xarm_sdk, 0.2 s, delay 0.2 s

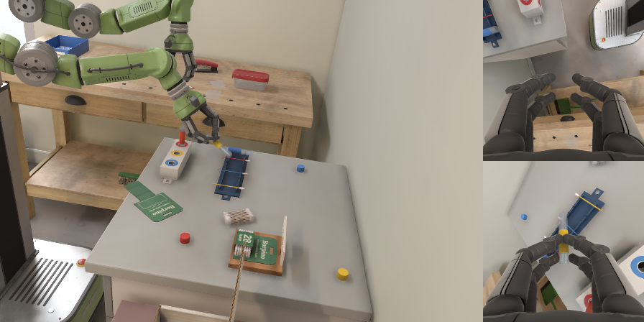R 666 -27 112, 65 -4 -76, -61 -63 -48, 0, tips 18 -7 146, 18 6 146, -18 15 146, -18 -14 146. L 496 245 176, 8 -14 -99, -97 22 -10, 25, tips 18 21 147, 18 -20 147, -18 -20 147, -18 20 147. Base. Camera 831 -1124 679, -5 87 -50, 99 13 11
right.set_servo_cartesian([665.8, -26.8, 112.5, -147.7, -25.6, -59.2])
right.set_gripper_position(0)
right.move_thumb(18.5, -7.2, 146.4)
right.move_index(18.4, 5.7, 146.1)
right.move_middle(-18.4, 14.9, 146.4)
right.move_ring(-18.4, -13.9, 146.4)
left.set_servo_cartesian([495.7, 244.9, 176.3, -173.9, -6.7, -103.8])
left.set_gripper_position(169)
left.move_thumb(18.4, 20.7, 146.6)
left.move_index(18.4, -20.3, 146.9)
left.move_middle(-18.4, -20.3, 146.9)
left.move_ring(-18.4, 20.2, 146.9)
base.move(0.0, 0.0, 0.0)

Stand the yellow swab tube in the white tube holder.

right.set_servo_cartesian([622.1, -35.6, 130.9, -135.9, -3.7, -92.6])
right.move_thumb(18.5, -4.8, 145.8)
right.move_index(18.4, 1.9, 144.9)
right.move_middle(-18.4, 10.0, 144.9)
right.move_ring(-18.4, -8.8, 145.1)
left.set_servo_cartesian([495.6, 244.9, 176.3, -173.9, -6.7, -103.9])
left.set_gripper_position(172)
left.move_thumb(18.4, 20.6, 146.7)
left.move_index(18.4, -20.7, 147.0)
left.move_middle(-18.4, -20.7, 147.0)
left.move_ring(-18.4, 20.6, 147.0)
